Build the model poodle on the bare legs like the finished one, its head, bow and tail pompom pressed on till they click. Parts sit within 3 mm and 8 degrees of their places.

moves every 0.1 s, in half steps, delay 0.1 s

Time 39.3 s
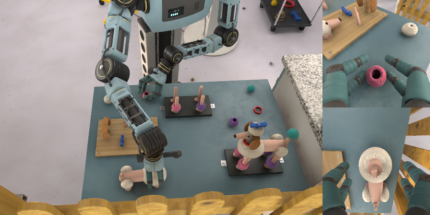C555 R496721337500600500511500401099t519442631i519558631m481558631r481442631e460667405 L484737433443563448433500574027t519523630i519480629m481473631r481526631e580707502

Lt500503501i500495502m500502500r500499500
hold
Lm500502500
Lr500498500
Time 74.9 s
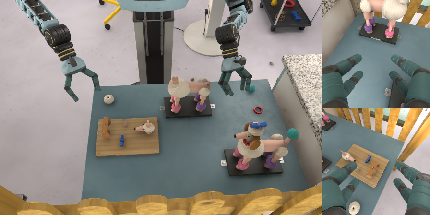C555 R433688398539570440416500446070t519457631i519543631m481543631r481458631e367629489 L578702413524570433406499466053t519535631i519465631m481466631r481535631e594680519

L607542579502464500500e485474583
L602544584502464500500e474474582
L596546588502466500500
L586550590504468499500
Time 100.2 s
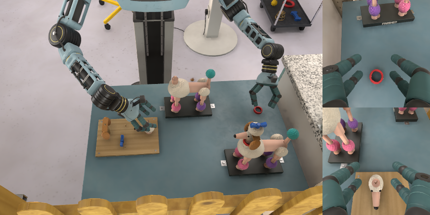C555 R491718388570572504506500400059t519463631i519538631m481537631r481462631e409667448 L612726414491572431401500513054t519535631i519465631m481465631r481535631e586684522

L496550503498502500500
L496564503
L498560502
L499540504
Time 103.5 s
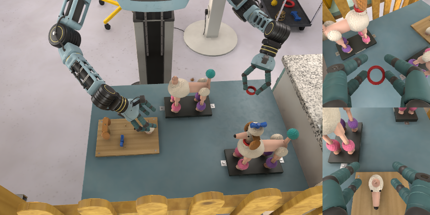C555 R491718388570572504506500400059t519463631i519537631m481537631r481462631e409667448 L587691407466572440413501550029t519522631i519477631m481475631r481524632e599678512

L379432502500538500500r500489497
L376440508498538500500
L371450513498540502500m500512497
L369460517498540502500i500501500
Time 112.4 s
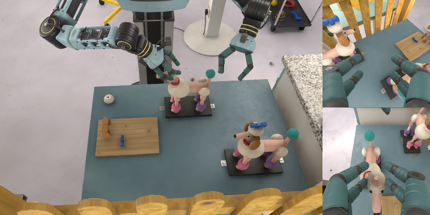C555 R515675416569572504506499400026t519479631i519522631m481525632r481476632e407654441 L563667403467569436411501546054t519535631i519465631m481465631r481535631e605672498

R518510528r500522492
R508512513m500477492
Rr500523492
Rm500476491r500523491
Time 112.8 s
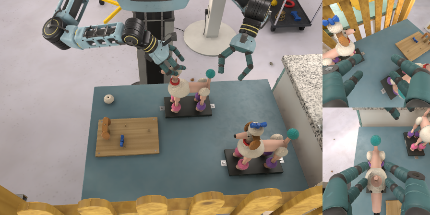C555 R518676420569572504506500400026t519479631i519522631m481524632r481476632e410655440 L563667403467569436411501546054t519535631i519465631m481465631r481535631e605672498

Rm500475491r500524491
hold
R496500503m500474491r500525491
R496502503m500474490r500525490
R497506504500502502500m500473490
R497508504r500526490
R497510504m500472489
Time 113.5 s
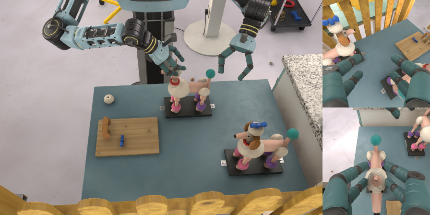C555 R518676420569572504506500400026t519479631i519522631m481524632r481476632e410656441 L563667403467569436411501546054t519535631i519465631m481465631r481535631e605672498

R498512502r500527489
R498512502m500471489
R498512502m500471488r500528488
R498510502m500470488
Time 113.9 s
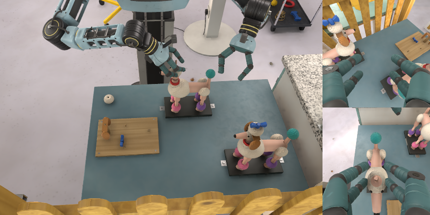C555 R518678420569573504505500400026t519479631i519522631m481524632r481476632e410656441 L563667403467569436411501546054t519535631i519465631m481465631r481535631e605672498

R498508502r500529488
Rm500469487
hold
Rr500530487
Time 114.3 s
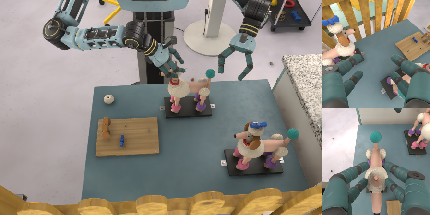C555 R518679420569573503505500400026t519479631i519522631m481524632r481476632e410657441 L563667403467569436411501546054t519535631i519465631m481465631r481535631e605672498

R498500502m500468486
Rm500467486r500531487
hold
Rm500466485r500532486
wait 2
R498504502m500465484r500533485
R498508502
R498512502m500464484r500534485
R498516502m500464483
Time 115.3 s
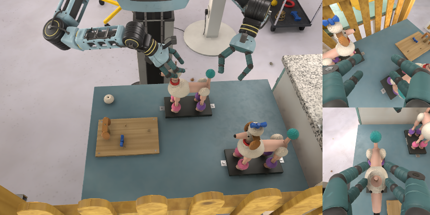C555 R518679420569573503505500400026t519479631i519522631m481524632r481476632e409657441 L563667403467569436411501546054t519535631i519465631m481465631r481535631e605672498

R498518502m500463483r500534484
R498520502r500535484
R500522502m500463482
R500526502m500462482r500535483
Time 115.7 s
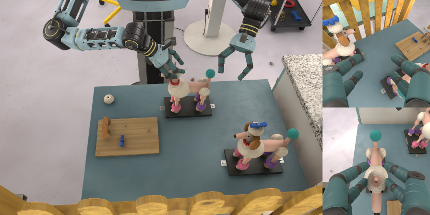C555 R518681420569573503505499400026t519479631i519522631m481524632r481476631e409657442 L563667404467569436411501546054t519535631i519465631m481465631r481535631e605672498

Rm500462481r500536483
Rm500461481
hold
Rr500537482
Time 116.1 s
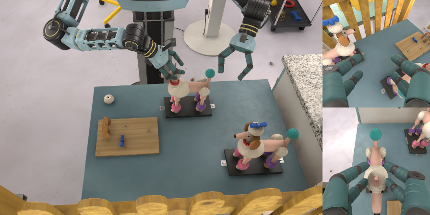C555 R518682420569573503505499400026t519479631i519522631m481524632r481477631e409658442 L563667404467569436411501546054t519535631i519465631m481465631r481535631e605672498

Rm500460480
hold
R500514502r500538482
R500508502r500538481
R500504502
R502498502
R500496502t500487500i500512500m500471486r500527487
R500496502t500483500i500516500m500477489r500521490
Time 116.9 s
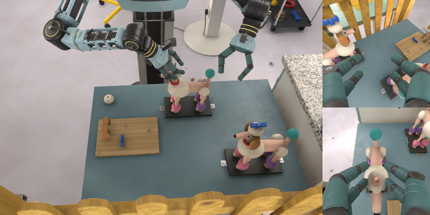C555 R518681420568573504505500400026t519479631i519522631m481524632r481477631e409658442 L563667403467569436411501546054t519535631i519465631m481465631r481535631e605672498

Rt500485500i500515500m500480490r500519491
Rm500482491r500517492
Rm500485493r500515494
Rm500487494r500513495
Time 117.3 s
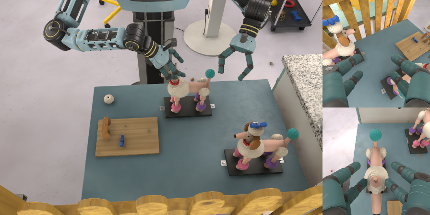C555 R518681420568573504505500400056t519464631i519535631m481524630r481476630e410658442 L563667403467569436411501546054t519535631i519465631m481465631r481535631e605672498

Rm500489496r500510496
Rm500492497r500508497
Rm500494498r500506498
Rm500497499r500503499
Rm500499500r500501500
Rm500501500r500499500
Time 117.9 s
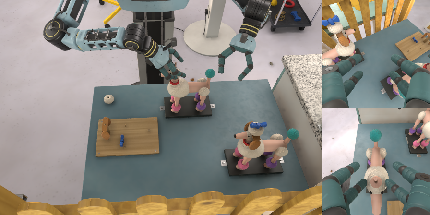C555 R518681420569573504505500400060t519462631i519538631m481525629r481474629e410658442 L563667403467569436411501546054t519535631i519465631m481465631r481535631e605672498

Rm500504501r500497501
Rm500506501r500494501
Rm500508501r500491501
Rm500509501r500490501
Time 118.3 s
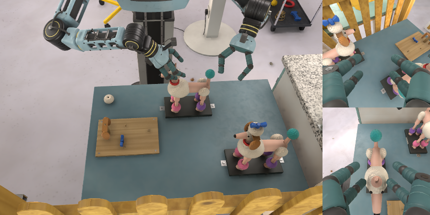C555 R518681420568573504505500400060t519462631i519538631m481529630r481471630e409658442 L563667403467569436411501546054t519535631i519465631m481465631r481535631e605672498

Rm500507501
Rm500505501
hold
hold
R472492500
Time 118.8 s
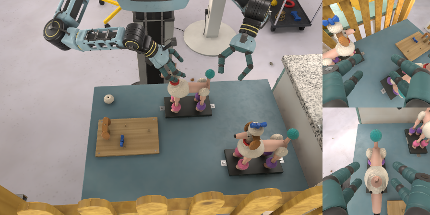C555 R518681420568573504505500400060t519462631i519538631m481537631r481463631e409658442 L563667403467569436411501546054t519535631i519465631m481465631r481535631e605672498

R441486496
R407486486
R386494477t500494500i500506500m500506500r500494500
R377508466t500482500i500518500m500518500r500482500
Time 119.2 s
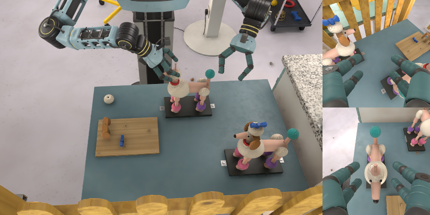C555 R513680420569573503505500400060t519462631i519538631m481538631r481462631e403657444 L564667403467569436411501546054t519535631i519465631m481465631r481535631e605672498

R375520456t500480500i500520500m500521500r500479500
R376532450r500484500
R380542445m500508499
R384548443
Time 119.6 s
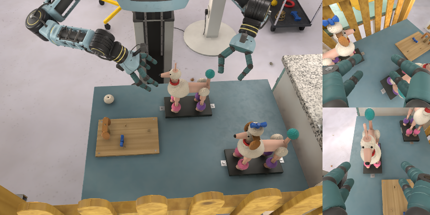C555 R490682412569573504505500400096t519443631i519556631m481556632r481444631e390655453 L563667403467569436411501546054t519535631i519465631m481465631r481535631e605672498

R387554440500500500500
R391558440e482498520
R395562439500500500500e491500511
R399566439e500504502
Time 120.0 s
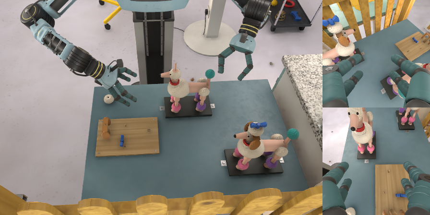C555 R471691402569572504506500400101t519441631i519558631m481559631r481441631e385654459 L563667403467569436411501546054t519535631i519465631m481465631r481535631e605672498

R403572440500500500500
R412580441
R422584446
R446580461
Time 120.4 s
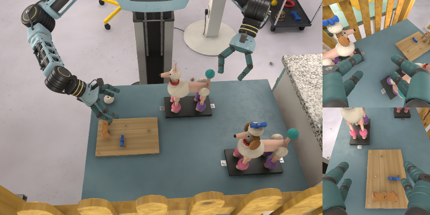C555 R455702392570572505506501400101t519441631i519558631m481559631r481441631e386656459 L563667403467569436411501546054t519535631i519465631m481465631r481535631e605672498

R471570476498500502500
R491548489
hold
hold
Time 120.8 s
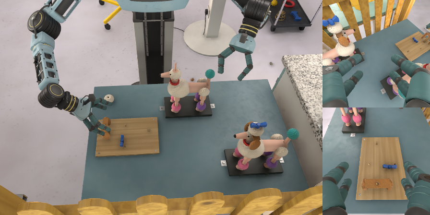C555 R448714386570572505506501400101t519441631i519558631m481559631r481441631e391660456 L563667403467569436411501546054t519535631i519465631m481465631r481535631e605672498

hold
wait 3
R500498500
hold
hold
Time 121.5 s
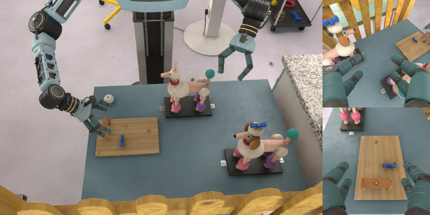C555 R448716386569572504506500400101t519441631i519558631m481559631r481441631e391660456 L563667403467569436411501546054t519535631i519465631m481465631r481535631e605672498

R500498502
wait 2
R500526502
R501552504
R501566504
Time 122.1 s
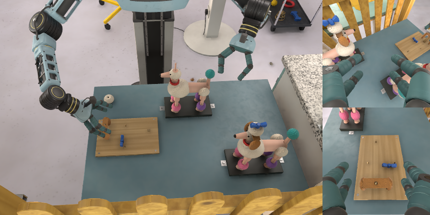C555 R448717386569572504506500400101t519441631i519558631m481559631r481441631e391660456 L563667403467569436411501546054t519535631i519465631m481465631r481535631e605672498

R501562504
R500542502500500500500
R500522502
hold
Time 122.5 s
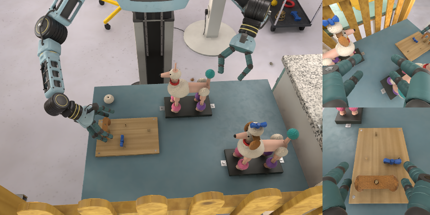C555 R448727386570572505506500400101t519441631i519558631m481559631r481441631e395664455 L563667403467569436411501546054t519535631i519465631m481465631r481535631e605672498

Rt500506500i500494500m500494500r500506500
Rt500512500i500488500m500487500r500512500
Rt500511500
R500498502t500504500i500493501m500492501r500507501
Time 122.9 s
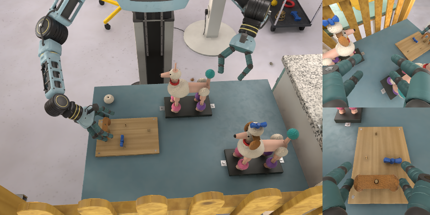C555 R448727386569572505506500400091t519447631i519554631m481554631r481446631e396664455 L563667403467569436411501546054t519535631i519465631m481465631r481535631e605672498

Rt500519499i500469498m500469498r500531498
Rt500536494i500446486m500445486r500556486
Rt500543488i500439473m500434473r500567473
Rt500486500i500520500m500497499r500504499
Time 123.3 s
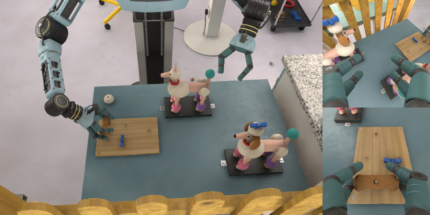C555 R448727386569572505506500400021t519477629i519514628m481547632r481452632e396664455 L563667403467569436411501546054t519535631i519465631m481465631r481535631e605672498

hold
Rr500504499
Rm500495500r500506500
Rt500497500m500493500r500507500
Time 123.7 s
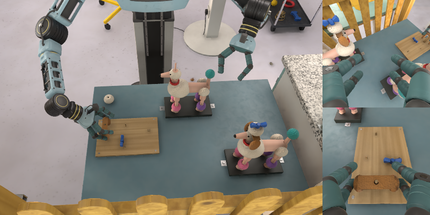C555 R448727386569572505506500400062t519458631i519536631m481549630r481451631e396664455 L563667403467569436411501546054t519535631i519465631m481465631r481535631e605672498

Rr500508500
Rm500492500
Rm500491501r500509500
Rm500490501r500509500
Rm500489501r500510500
Rr500511501
Rm500488501
R500484502m500487501r500512501
R502456502r500513501
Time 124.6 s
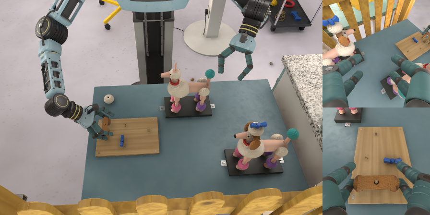C555 R448727386569572505506500400074t519455631i519545631m481549630r481452630e396664455 L563667403467569436411501546054t519535631i519465631m481465631r481535631e605672498

R509422507m500486501r500514501e469470506
R520396514
R537382521m500485500r500515500
R552382529m500484500
